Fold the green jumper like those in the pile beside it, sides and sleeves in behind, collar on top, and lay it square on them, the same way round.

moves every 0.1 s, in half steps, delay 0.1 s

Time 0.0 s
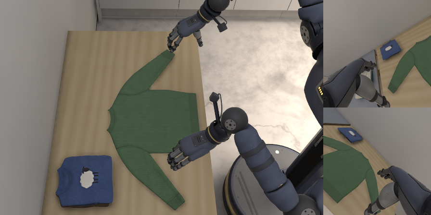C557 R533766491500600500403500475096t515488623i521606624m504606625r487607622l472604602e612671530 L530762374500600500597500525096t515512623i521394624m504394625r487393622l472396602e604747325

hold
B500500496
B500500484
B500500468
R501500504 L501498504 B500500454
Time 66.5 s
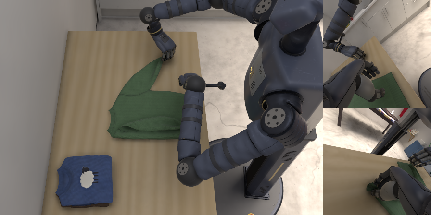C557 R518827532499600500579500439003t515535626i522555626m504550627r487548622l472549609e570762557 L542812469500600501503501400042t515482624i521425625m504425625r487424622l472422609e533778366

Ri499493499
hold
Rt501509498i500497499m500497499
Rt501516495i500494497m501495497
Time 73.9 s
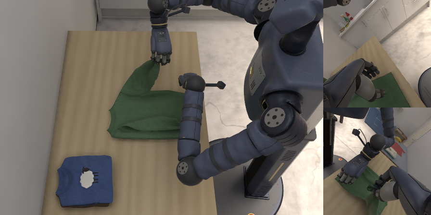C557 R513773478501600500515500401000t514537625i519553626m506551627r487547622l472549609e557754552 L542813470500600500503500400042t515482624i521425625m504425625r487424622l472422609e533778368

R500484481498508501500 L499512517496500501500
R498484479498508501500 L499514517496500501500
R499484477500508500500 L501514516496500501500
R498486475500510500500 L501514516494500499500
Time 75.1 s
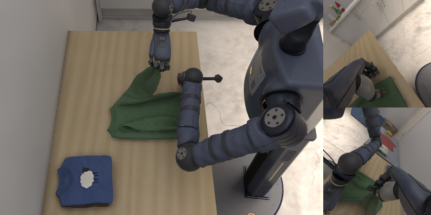C557 R512766464500600500497500400000t514537625i519553626m506551627r487547622l472549609e549753546 L542822478500599490503490401042t515482624i521425625m504425625r487424622l472422609e534780380

L500504500498500501500
hold
R500500500
hold
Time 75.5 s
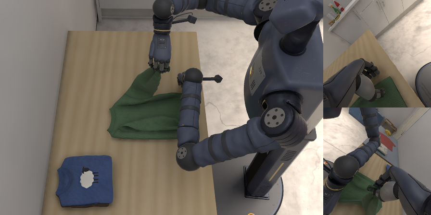C557 R512766463500600500496500400000t514537625i519553626m506551627r487547622l472549609e549753546 L542823478500599489503489401042t515482624i521425625m504425625r487424622l472422609e534780380

hold
hold
L497504499
L496508498501500497500
L495510496
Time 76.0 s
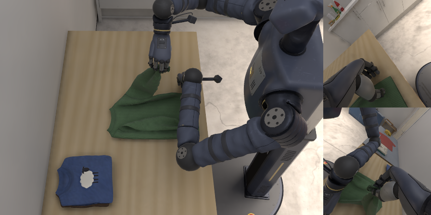C557 R512766463500600500496500400000t514537625i519553626m506551627r487547622l472549609e549753546 L542824478501599489503489401042t515482624i521425625m504425625r487424622l472422609e534780380

L495510496
L496510498
L497510499
L497506499
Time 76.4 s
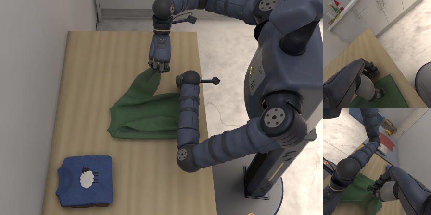C557 R512766463500600500496500400000t514537625i519553626m506551627r487547622l472549609e549753546 L540826477501599489502489401042t515482624i521425625m504425625r487424622l472422609e534781379

hold
hold
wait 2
L502502499
L502506499
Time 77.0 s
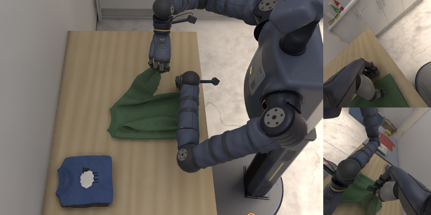C557 R512766463500600500496500400000t514537625i519553626m506551627r487547622l472549609e549753546 L540826477501599489502489401042t515482624i521425625m504425625r487424622l472422609e534781379

L500506500
L500506500
hold
L501506497
hold
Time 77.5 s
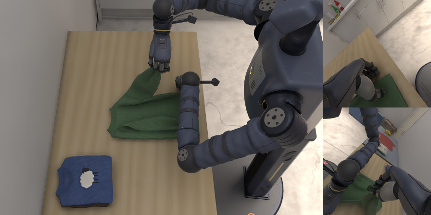C557 R512766463500600500496500400000t514537625i519553626m506551627r487547622l472549609e549753546 L540827477501599490502490401042t515482624i521425625m504425625r487424622l472422609e535781379

hold
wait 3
Lt500495500i500504500m500505500r500505500l500505500
hold
L501506494t500495500r500506500l500505500
